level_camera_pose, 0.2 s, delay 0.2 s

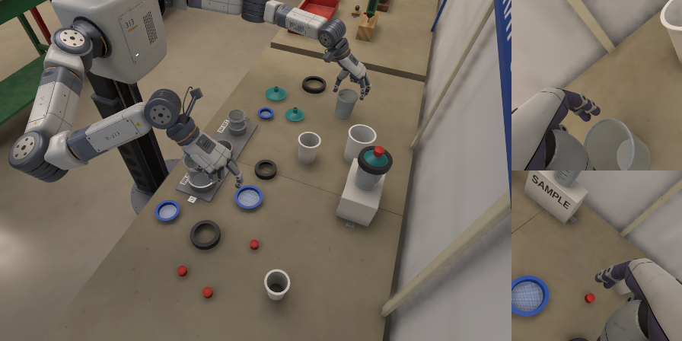R -98 638 499, 0 100 0, 92 0 -39, 96, tips 15 -10 124, 24 104 125, 6 104 126, -10 40 66, -21 39 60. L 337 724 948, 0 100 0, -92 0 40, 84, tips 15 1 125, 24 -97 126, 6 -98 125, -10 -40 66, -22 -39 60. Base. Camera 1731, 0 78 63, 100 1 0
R475660375500600500592500461096t500500500i500500500m500500500r500500500l500500500 L584681487500600500408500540084t500500500i500500500m500500500r500500500l500500500 B500500500

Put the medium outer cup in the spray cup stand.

R475659375 L584684487500600500408500540083t500502500i500501500m500502500r500499500l501500499
